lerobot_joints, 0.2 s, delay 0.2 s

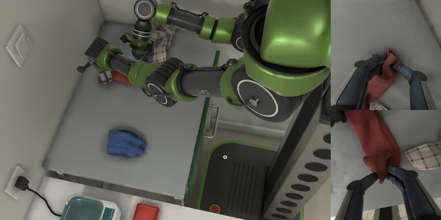R joints 1 4 99 40 -94 105, 500 -160 208, -1 0 -100, -18 -98 0, 0, tips 0 -13 145, 12 2 145, -12 2 147. L joints -28 40 36 17 -39 153, 652 -107 157, -1 2 -100, 70 -71 -2, 3, tips 0 17 145, 12 -3 147, -12 -3 146. Torso joints 684. Base. Camera 139 614 1277, 19 -48 -85, -96 -26 -7
{"right_j1.pos": 1.2, "right_j2.pos": 4.1, "right_j3.pos": 98.6, "right_j4.pos": 39.6, "right_j5.pos": -94.2, "right_j6.pos": 105.4, "right_grip.pos": 0, "right_thumb_x.pos": 0.0, "right_thumb_y.pos": -12.7, "right_thumb_z.pos": 145.0, "right_index_x.pos": 11.5, "right_index_y.pos": 2.0, "right_index_z.pos": 145.3, "right_middle_x.pos": -11.5, "right_middle_y.pos": 2.4, "right_middle_z.pos": 147.0, "left_j1.pos": -28.2, "left_j2.pos": 40.2, "left_j3.pos": 35.5, "left_j4.pos": 16.8, "left_j5.pos": -39.2, "left_j6.pos": 152.9, "left_grip.pos": 3, "left_thumb_x.pos": 0.0, "left_thumb_y.pos": 17.0, "left_thumb_z.pos": 145.0, "left_index_x.pos": 11.5, "left_index_y.pos": -3.2, "left_index_z.pos": 146.9, "left_middle_x.pos": -11.5, "left_middle_y.pos": -3.5, "left_middle_z.pos": 145.9, "t1.pos": 683.8, "forward.pos": 0.0, "left.pos": 0.0, "turn_left.pos": 0.0}

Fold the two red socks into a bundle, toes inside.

{"right_j1.pos": 2.0, "right_j2.pos": 6.5, "right_j3.pos": 91.5, "right_j4.pos": 39.6, "right_j5.pos": -92.0, "right_j6.pos": 100.2, "right_grip.pos": 0, "right_thumb_x.pos": 0.0, "right_thumb_y.pos": 8.2, "right_thumb_z.pos": 134.6, "right_index_x.pos": 11.5, "right_index_y.pos": -11.3, "right_index_z.pos": 137.9, "right_middle_x.pos": -11.5, "right_middle_y.pos": -15.5, "right_middle_z.pos": 137.2, "left_j1.pos": -28.3, "left_j2.pos": 40.3, "left_j3.pos": 34.7, "left_j4.pos": 17.0, "left_j5.pos": -38.8, "left_j6.pos": 152.6, "left_grip.pos": 0, "left_thumb_x.pos": 0.0, "left_thumb_y.pos": -4.5, "left_thumb_z.pos": 134.7, "left_index_x.pos": 11.5, "left_index_y.pos": 15.0, "left_index_z.pos": 137.4, "left_middle_x.pos": -11.5, "left_middle_y.pos": 11.5, "left_middle_z.pos": 138.4, "t1.pos": 683.6, "forward.pos": 0.1, "left.pos": 0.0, "turn_left.pos": 0.0}
